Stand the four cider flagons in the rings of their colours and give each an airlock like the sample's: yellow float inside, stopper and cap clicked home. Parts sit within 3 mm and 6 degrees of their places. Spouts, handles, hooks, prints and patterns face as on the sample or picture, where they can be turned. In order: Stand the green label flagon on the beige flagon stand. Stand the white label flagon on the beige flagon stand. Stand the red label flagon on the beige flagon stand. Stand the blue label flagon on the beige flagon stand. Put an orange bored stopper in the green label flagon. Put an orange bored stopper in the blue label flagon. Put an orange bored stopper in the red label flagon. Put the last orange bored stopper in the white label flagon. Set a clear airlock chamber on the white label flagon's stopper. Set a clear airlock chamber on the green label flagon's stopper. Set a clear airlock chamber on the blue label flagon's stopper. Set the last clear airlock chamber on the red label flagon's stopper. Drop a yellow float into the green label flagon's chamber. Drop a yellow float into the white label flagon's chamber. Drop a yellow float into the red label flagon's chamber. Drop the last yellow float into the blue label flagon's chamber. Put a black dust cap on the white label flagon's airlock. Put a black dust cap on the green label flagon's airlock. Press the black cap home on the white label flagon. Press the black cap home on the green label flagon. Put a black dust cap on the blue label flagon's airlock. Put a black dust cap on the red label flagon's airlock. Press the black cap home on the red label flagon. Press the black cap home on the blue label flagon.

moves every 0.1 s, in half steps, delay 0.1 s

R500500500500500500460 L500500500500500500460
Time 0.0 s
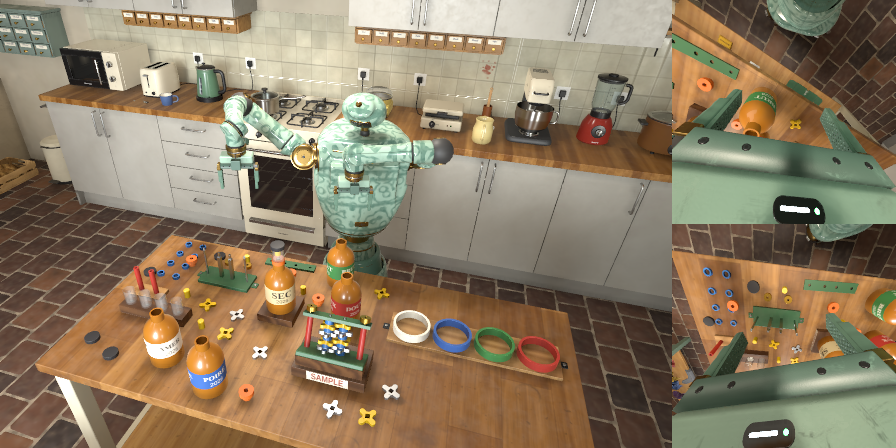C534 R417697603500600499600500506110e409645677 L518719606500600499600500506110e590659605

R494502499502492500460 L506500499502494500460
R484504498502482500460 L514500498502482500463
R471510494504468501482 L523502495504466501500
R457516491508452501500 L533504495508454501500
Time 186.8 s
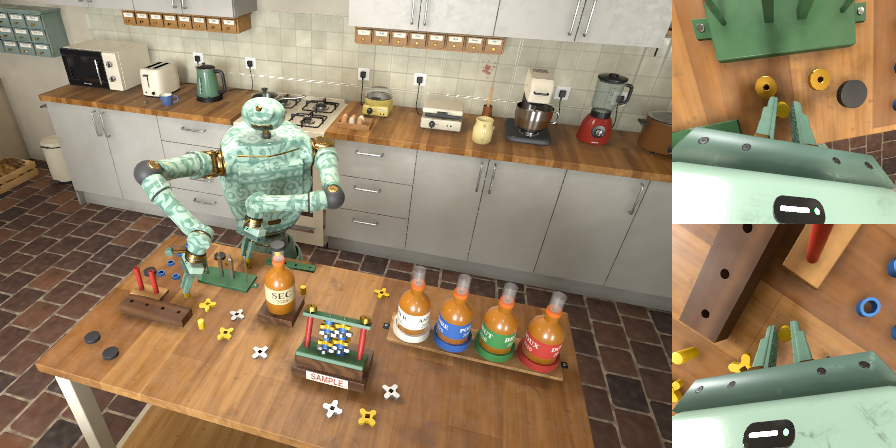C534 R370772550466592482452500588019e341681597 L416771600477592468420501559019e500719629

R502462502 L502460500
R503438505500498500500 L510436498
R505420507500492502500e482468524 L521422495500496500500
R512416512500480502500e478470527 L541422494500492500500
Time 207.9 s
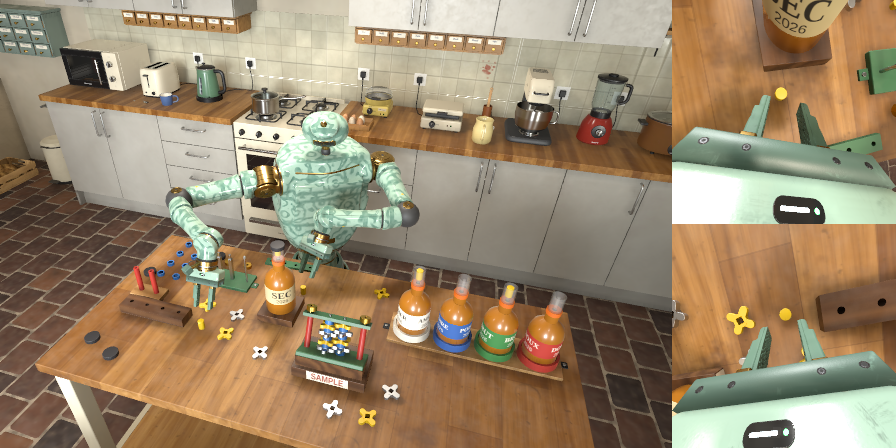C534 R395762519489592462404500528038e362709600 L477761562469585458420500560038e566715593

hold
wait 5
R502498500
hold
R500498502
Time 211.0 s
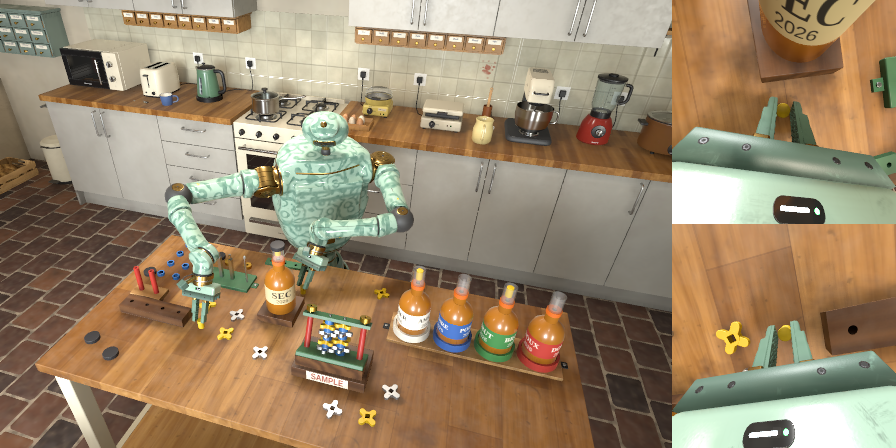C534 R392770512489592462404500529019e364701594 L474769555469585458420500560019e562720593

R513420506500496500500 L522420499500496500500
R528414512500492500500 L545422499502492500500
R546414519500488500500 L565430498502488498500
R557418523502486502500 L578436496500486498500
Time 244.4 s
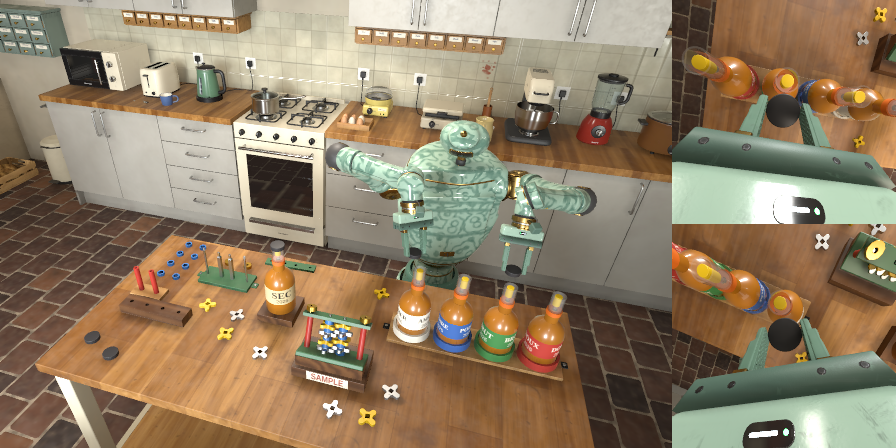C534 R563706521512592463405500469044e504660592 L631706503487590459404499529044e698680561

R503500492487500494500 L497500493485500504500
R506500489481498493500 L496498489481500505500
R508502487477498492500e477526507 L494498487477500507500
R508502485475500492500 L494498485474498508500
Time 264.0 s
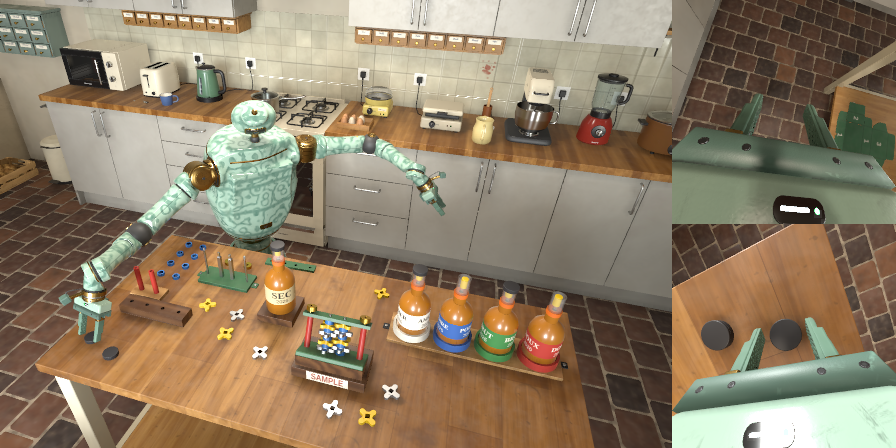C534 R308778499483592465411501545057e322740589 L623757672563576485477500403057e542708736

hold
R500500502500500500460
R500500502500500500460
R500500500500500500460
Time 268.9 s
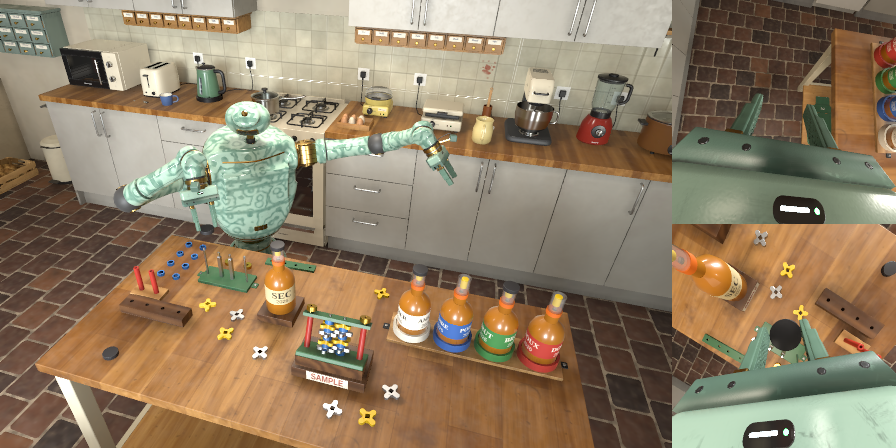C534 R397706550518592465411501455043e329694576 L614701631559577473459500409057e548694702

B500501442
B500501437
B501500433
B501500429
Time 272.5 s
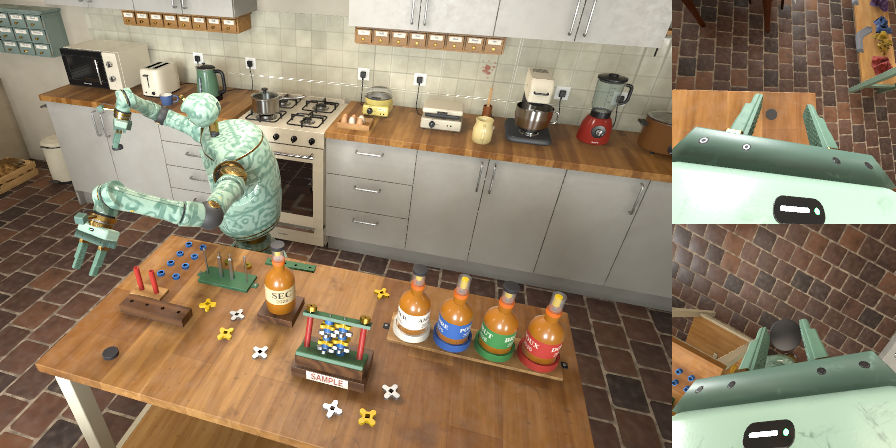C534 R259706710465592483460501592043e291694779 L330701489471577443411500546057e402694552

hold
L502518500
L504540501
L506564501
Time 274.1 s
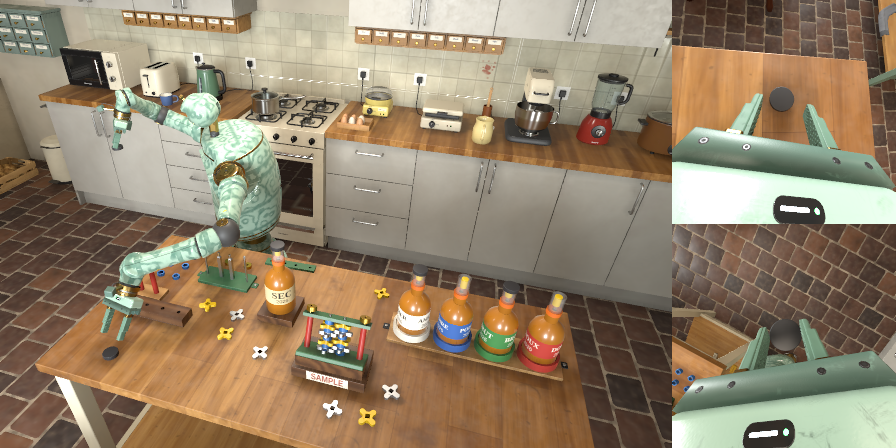C534 R259706710465592483460501592043e291694779 L333764489472577443410500544057e413710552

hold
L500500500
hold
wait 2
L494508487
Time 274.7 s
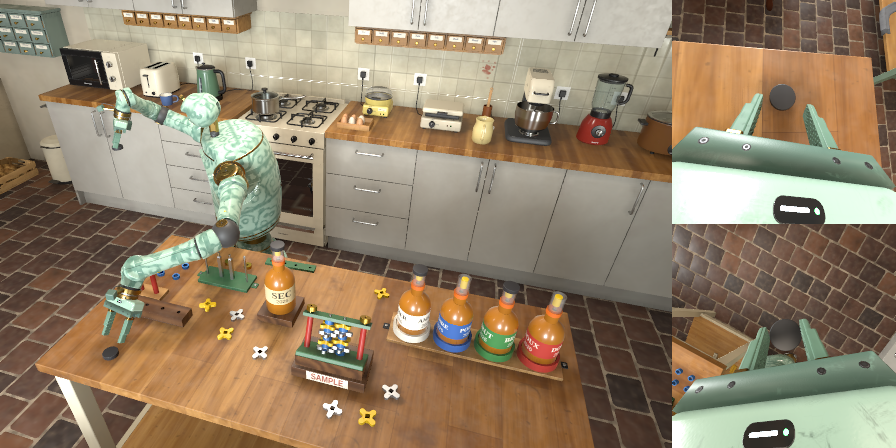C534 R259706710465592483460501592043e291694779 L333766489471577443411500545057e413711552

L488518474498500502500
L486530472
L487536476e466510499
L492534487
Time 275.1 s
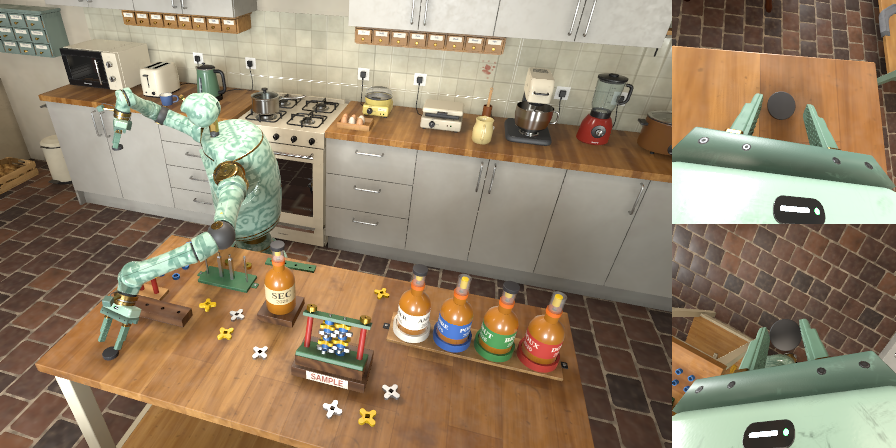C534 R259706710465592483460501592043e291694779 L331770484471576442410500545057e408714552

L499524496
L504514501
L502504500
hold
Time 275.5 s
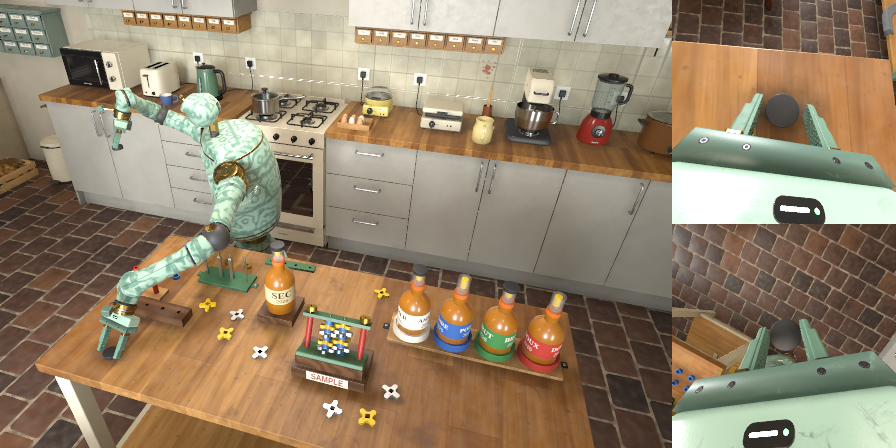C534 R259706710465592483460501592043e291694779 L330776482471576442411500545057e405715552

hold
hold
R512508488500496500500 L502498500500500500460
R524518473500492500500 L502500500500500500460
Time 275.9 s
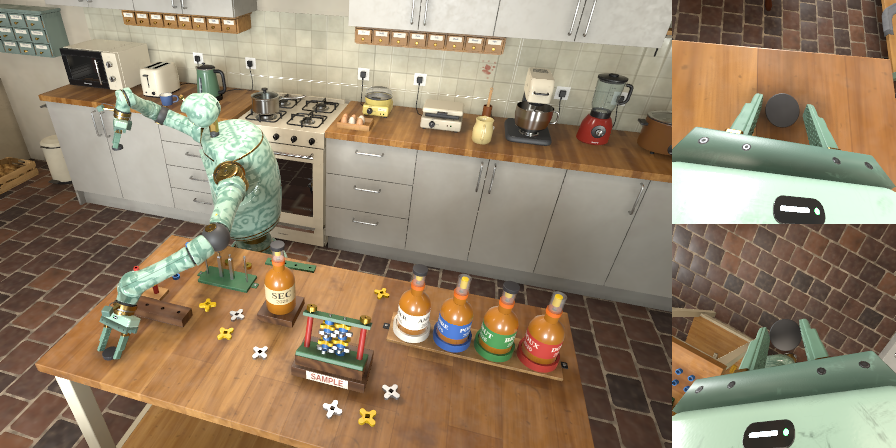C534 R260706710465592483459501591043e291694779 L330776482471576442411500545055e405715552

R537528455500488500500 L500502500500500500460
R549538441500484500500 L500502500500500500490
R557544432500482500500 L500502500500500500490
R559546428500480500500 L500502500500500500490
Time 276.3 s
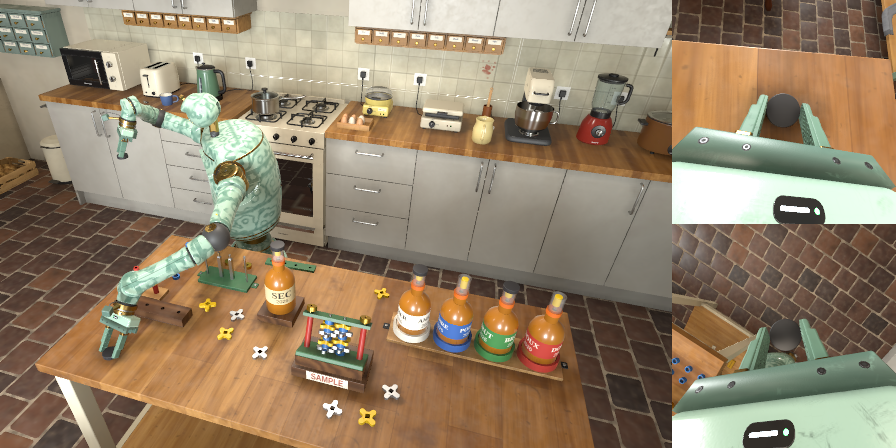C534 R269713699466592480451501587043e289697775 L330776482471576442411500545044e405715552

R561546428500480500500
R561546430500480498500 L500498500
R559544428500480498500e480530432 L500482500
R559544430500480500500 L500458502
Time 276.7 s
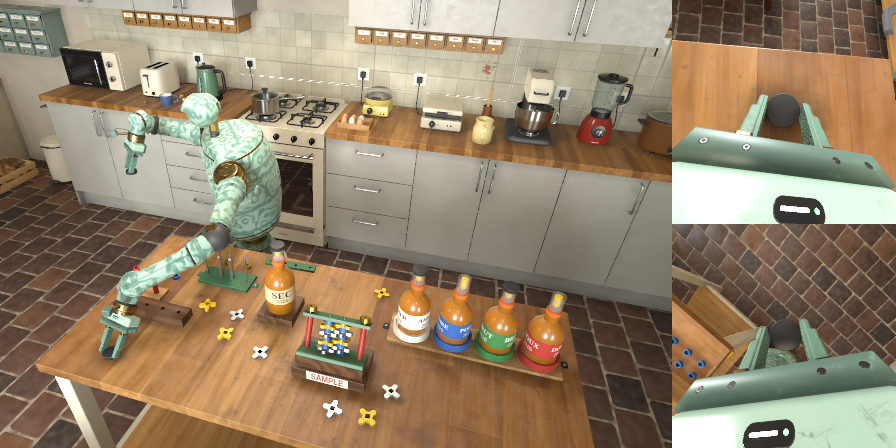C534 R282724683470592476438500578043e284700763 L330776482471576442411500545044e405715552

R561546430500480500500 L497436510500502500500
R561546428498480500500 L493424519500506500500
R559546428498480500500 L486430538500510500500
R559546428500480500500e504544418 L477438559500516500500
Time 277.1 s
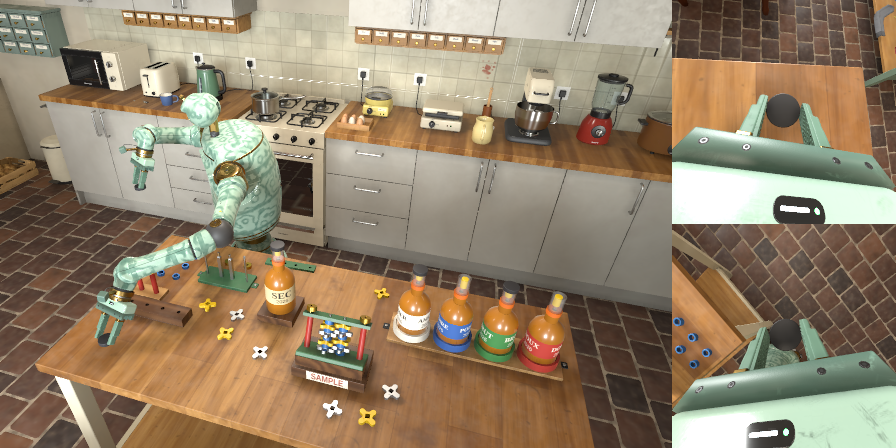C534 R296734667474592471427501568043e281707746 L329762485469576443412500547044e408711552

R561546430500480500500 L470446576500520500500
R559544430498480502500 L467452584502522500500
R559546428498480502500 L464452590502524500500
R559546428500480500500e528554423 L464452592500526500500
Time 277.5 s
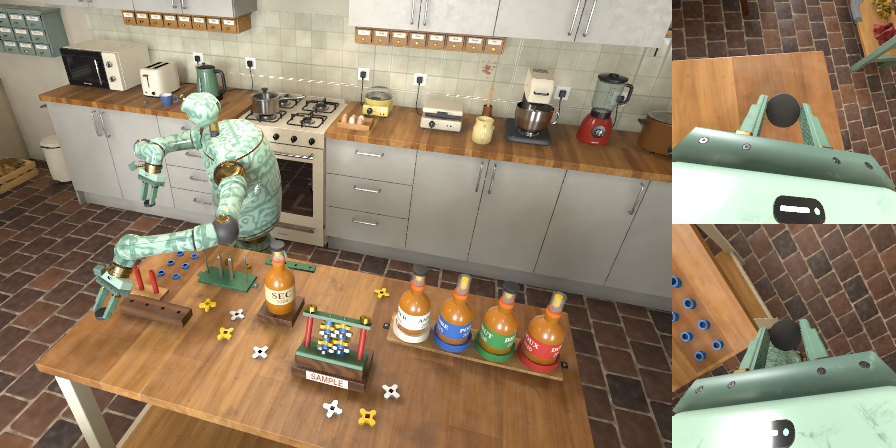C534 R308743653478592468419500558043e283716728 L323752500462576447419500558044e413708552

R559546428500480500500e535556426 L464454592500526500500
R559544430498480500500e541554431 L464454590502524500500
R559544428498480500500e548554436 L464452592502524500500
R557544432498482502500e551550441 L466454592502524500500
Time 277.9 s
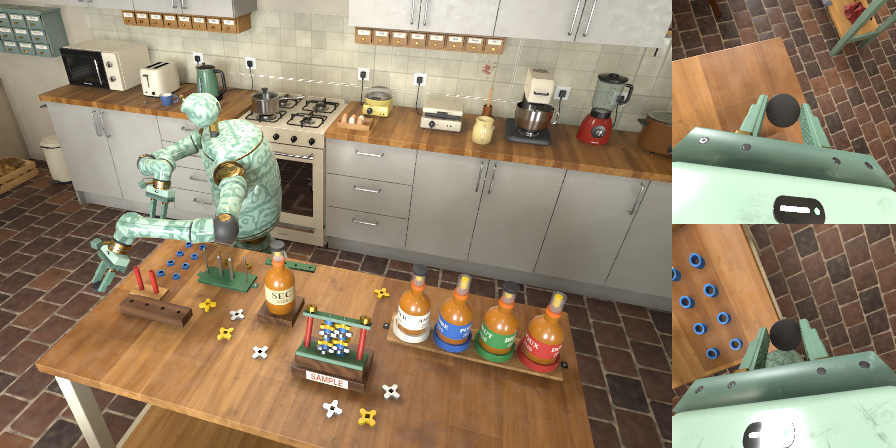C534 R323755635484592465410500543043e291728711 L314740522452576456433500574044e413706552

R549542441498484502500e550546453 L464452594502524500500
R537540455500486500500e541542468 L466454592500524500500
R523546471500492500500 L464452592500526500500
R513552484498496500500 L466452592500524500500
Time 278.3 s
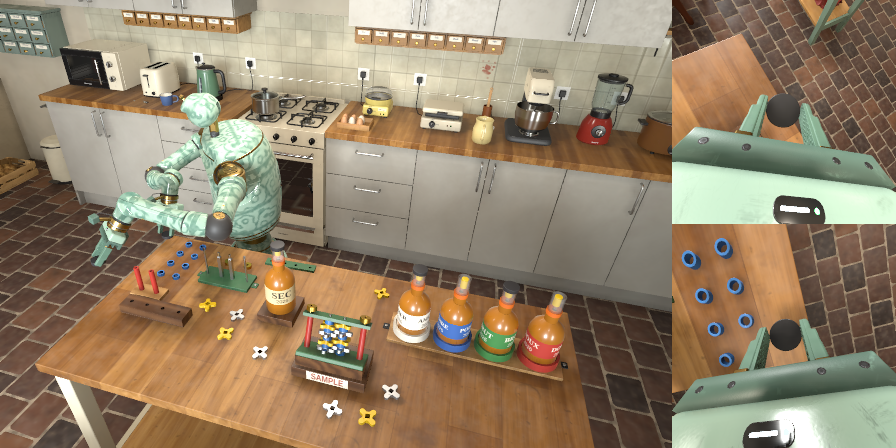C534 R333764623488592464406500533043e302737700 L306730542445576465447500585044e408704551

R503548494 L466452592502524500500
R500536500 L466452590502524500500e455478503
R500526502 L466452590500524500500
R500518502 L468454590500524500500
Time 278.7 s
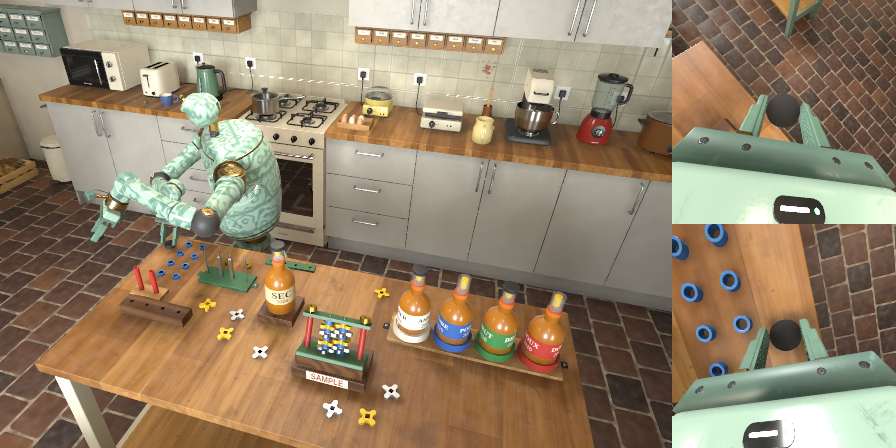C534 R334773621488592463405501532043e306745701 L299721560440576475462500592044e398701552

R500510502 L468454592500524500500
L466452590502524500500
L468452590502524500500
L468452590500524502500
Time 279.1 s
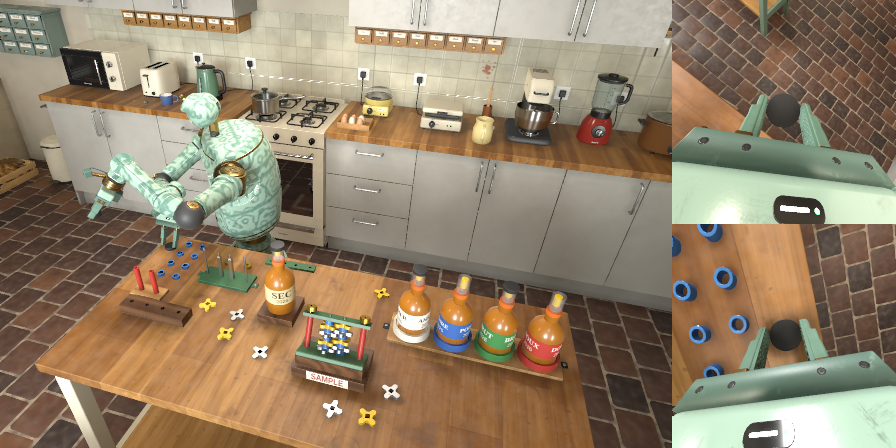C534 R334776622488592463405500532043e306746702 L291709583436576488482500598044e386696554

L468452588500524502500
L468454588502524500500
L471454585502522500500
L474458579500520502500
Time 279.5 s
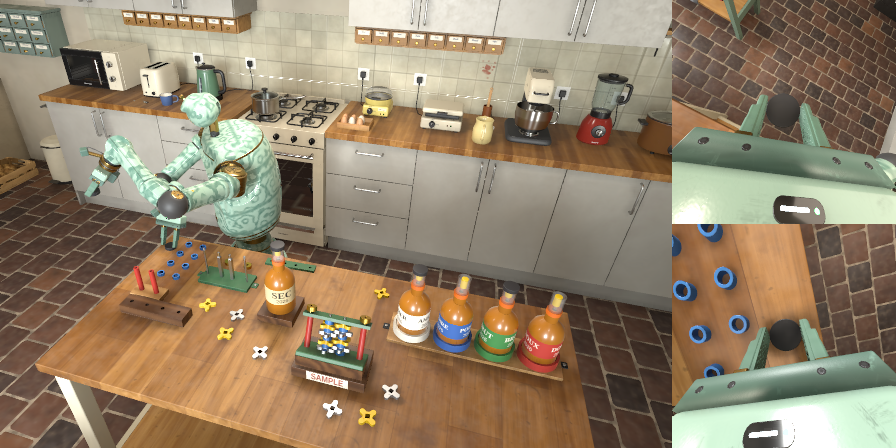C534 R334776622488592463405500532043e306746702 L284699602435576500500500600044e372689560

L481468560500516502500
L488478541500510500500
L495488519502506500500
hold
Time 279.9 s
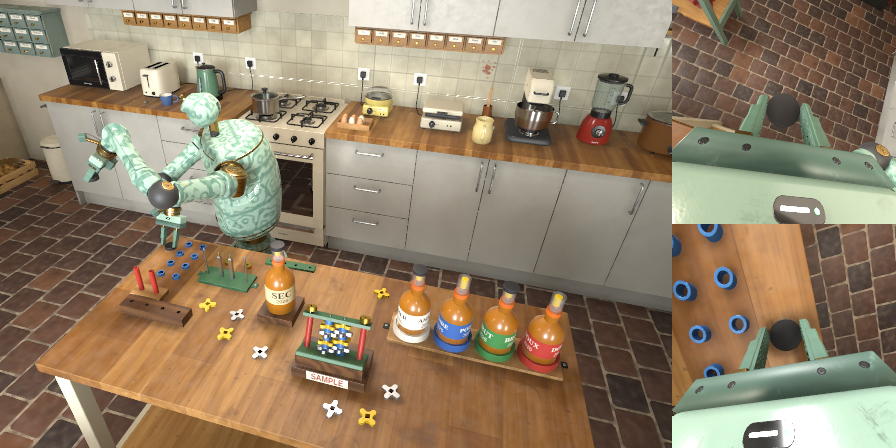C534 R334776622488592463405500532043e306746702 L280693614435576506510500600044e363684566

R500500500 L500500498
hold
R500500500500500500514
hold
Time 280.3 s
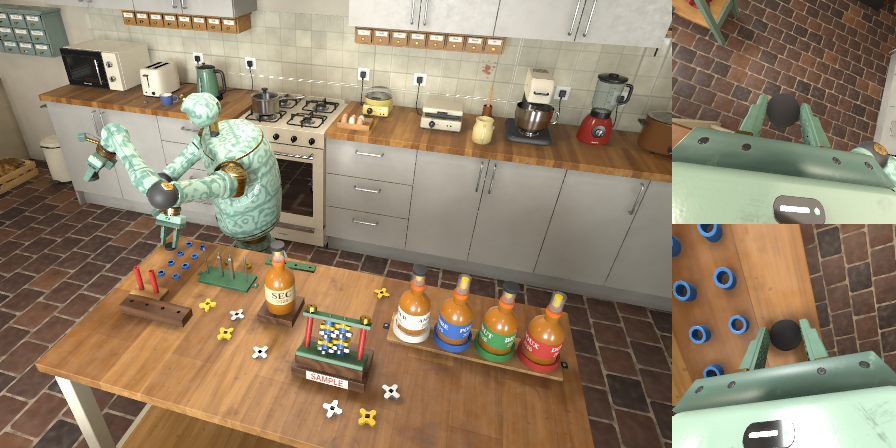C534 R334776622488592463405500532043e306746703 L280692614435576508511499599044e363685566

R502498500
hold
hold
R502504502
R502508502
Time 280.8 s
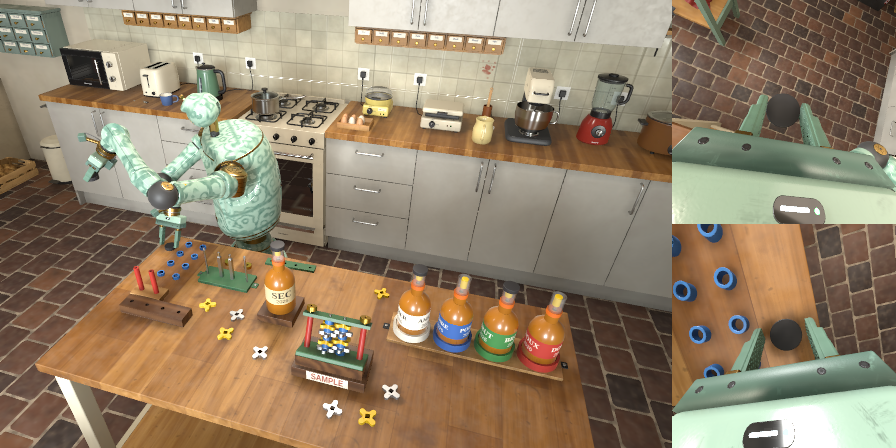C534 R334776622488592463405500532057e306746702 L280693614435576508511499599044e363685566

R502508502
R502508502
R502506502
hold
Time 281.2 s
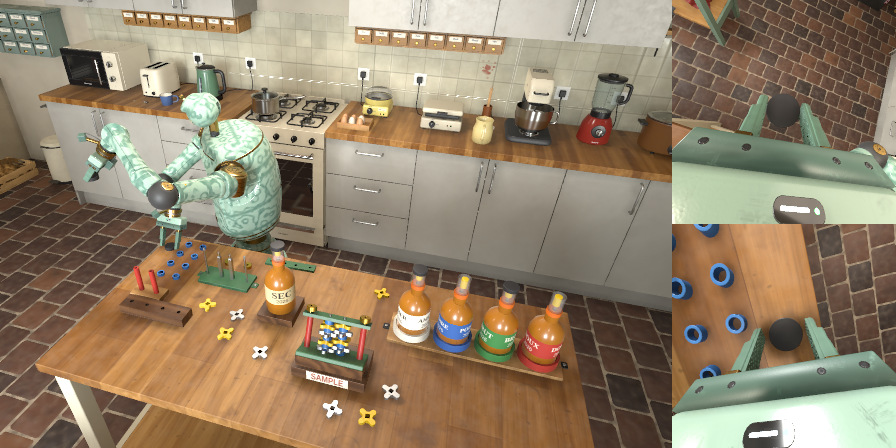C534 R334778622488592463405500532057e307747703 L280693614435576508511499599044e363685566

hold
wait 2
R500502500500500500460
R500502500500500500460
R502500500500500500460
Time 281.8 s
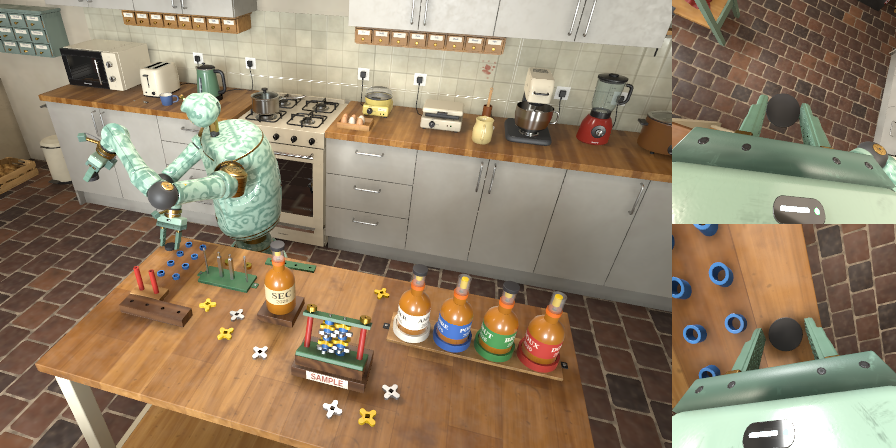C534 R334778622488592463405500532045e307747703 L280693614435576508511499599044e363685566

R502500500500500500490
R502498502500500500490
R502482502500500500490
R500460502
R495438507500502500500e484466487
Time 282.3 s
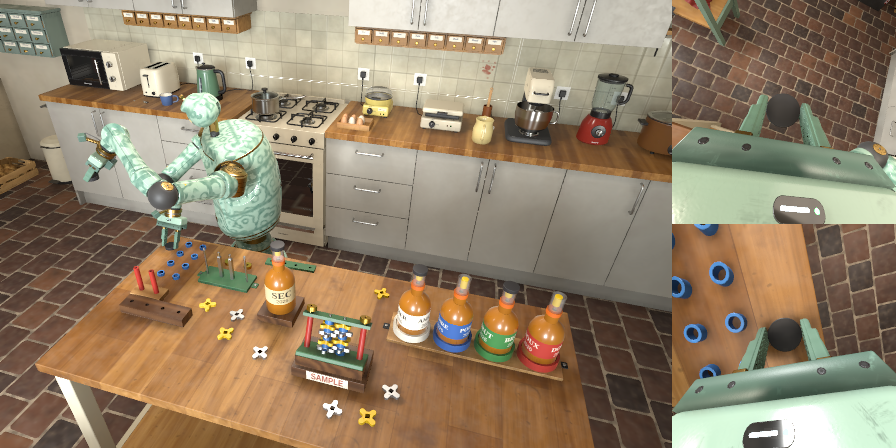C534 R334778622488592463405500532044e306747703 L280693614435576508511499599044e363685566

R487424516500504500500e475454492
R473426534502508502500e460446508
R460436551502514500500
R450442561500518500500
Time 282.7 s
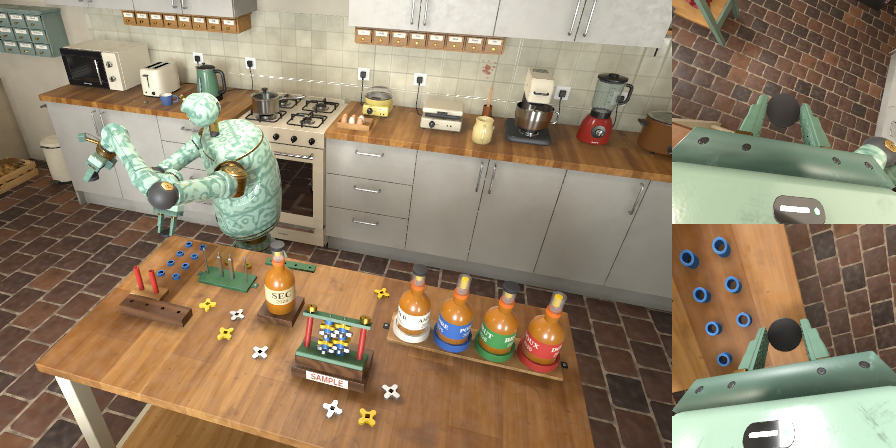C534 R331762626486592463406500535044e300737702 L280693614435576508511499599044e363685566

R443444568502518500500
R443446572502518498500
R443446572502520500500e457442568
R440446574502522500500e465444572
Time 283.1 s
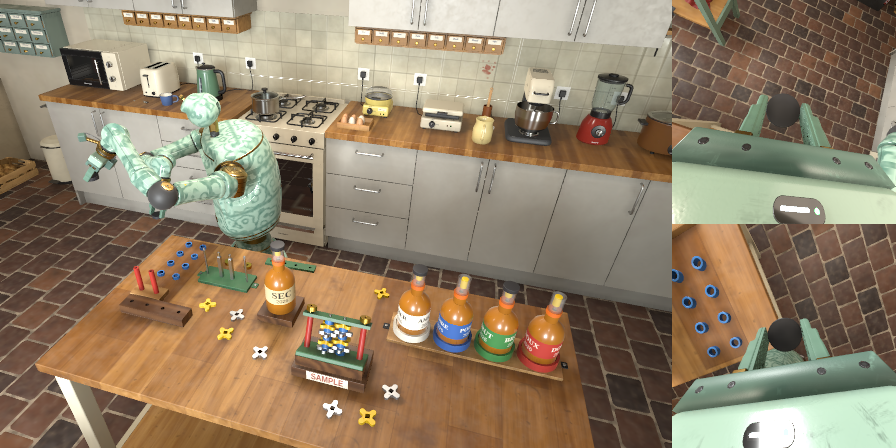C534 R319749640482592465412500547044e289724714 L280692614435576508511499599044e363685566

R440446574502520500500
R440444574502520500500
R443446572500520500500
R443446572500520498500
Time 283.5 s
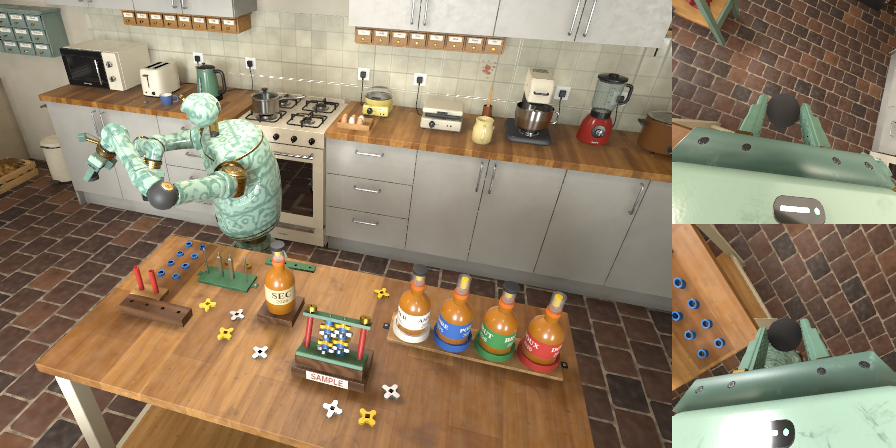C534 R306737656476592469420500560044e282712731 L280693614435576508511499599044e363685566

R443446572502520498500e498458579
R443446572502520500500
R443446572500520500500
R443444572500520500500
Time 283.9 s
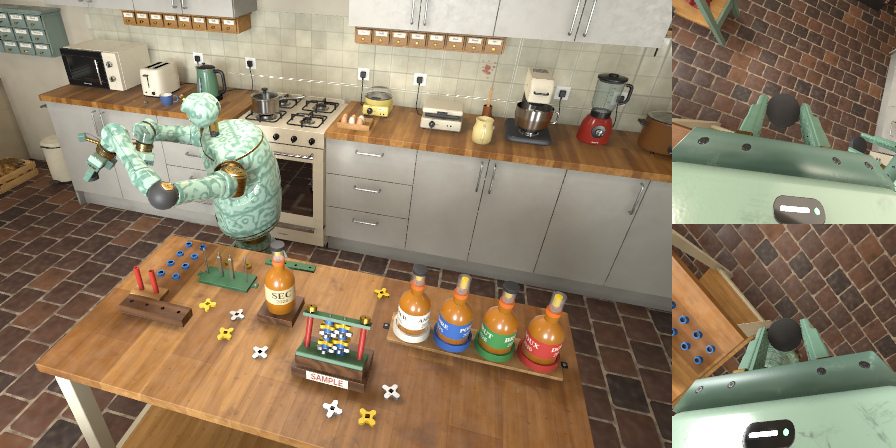C534 R293725672473592472429500571044e282702749 L280693614435576508511499599044e363685566

R440444574502520500500
R443446570502520500500
R445444571500520500500
R445444573500520502500e521478548
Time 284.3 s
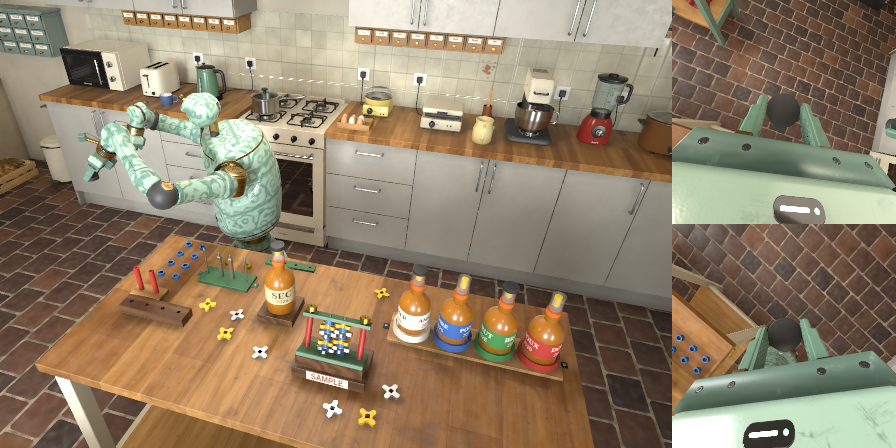C534 R280713688469592477441500580044e285694765 L280693614435576508511499599044e363685566

R445446571500520502500e523476546
R447450567500518500500e528466545
R452452562500516500500
R462462549502514500500
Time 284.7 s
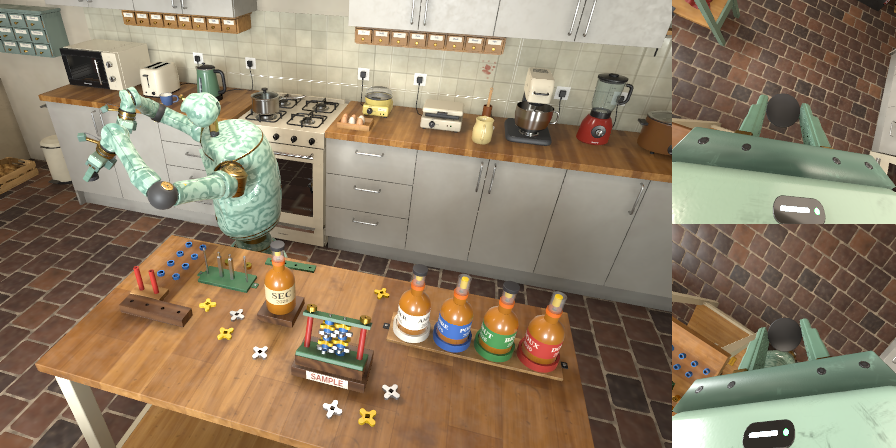C534 R267702704466592481453501588044e291688776 L280692614435576508511499599044e363685566

R475476531502510500500e514480514
R487488516e512484512
Re504494503
hold
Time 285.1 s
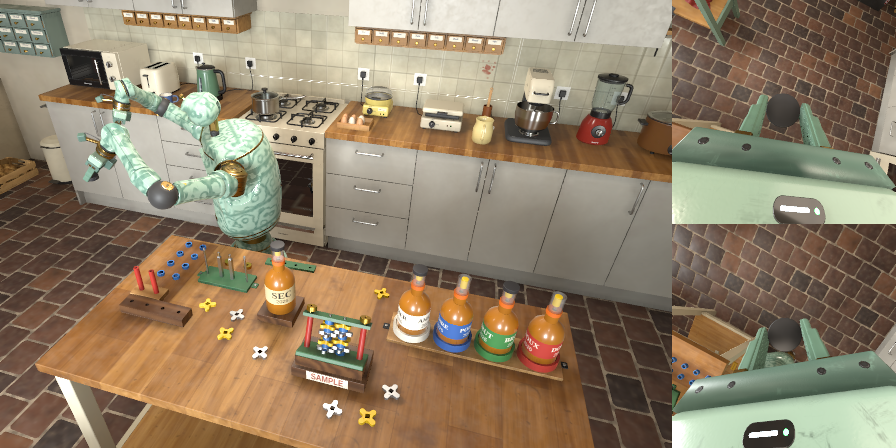C534 R261696711465592484459500591044e294684780 L280692614435576508511499599044e363685566

hold
hold
B498502501
B493506503
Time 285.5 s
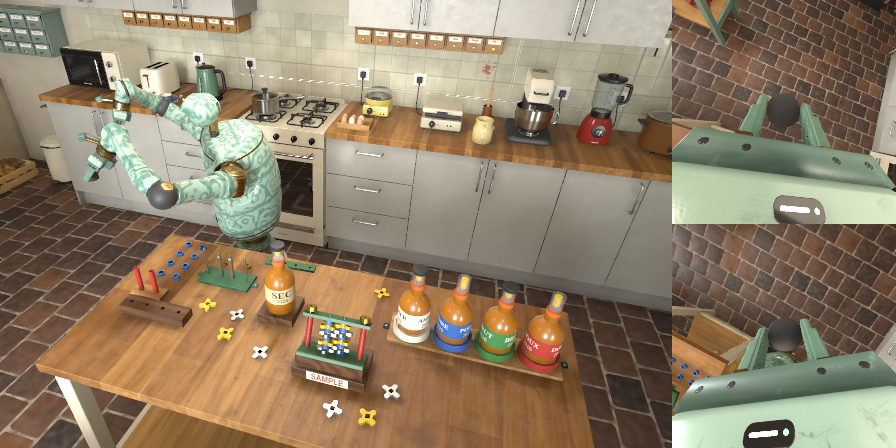C534 R261696711465592484459500591044e294684780 L280692614435576508511499599044e363685566

B489510505
B484513507
R504496499 B480517509
B476521511
